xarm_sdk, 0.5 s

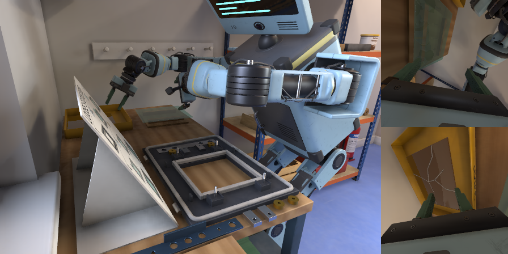R 663 -382 80, 54 4 -84, -84 -3 -54, 50. L 404 -218 140, 0 -88 -47, -2 -47 88, 108. Base. Camera 751 737 372, -36 -86 -35, -92 38 1
right.set_servo_cartesian([663.4, -381.5, 79.6, -147.2, 0.8, -87.4])
right.set_gripper_position(383)
left.set_servo_cartesian([404.5, -218.5, 140.0, 118.3, -1.0, -0.5])
left.set_gripper_position(836)
base.move(0.0, 0.0, 0.0)

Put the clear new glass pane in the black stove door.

left.set_servo_cartesian([445.5, -237.2, 91.2, 118.4, -0.6, -1.0])
base.move(0.0, 0.2, 0.0)
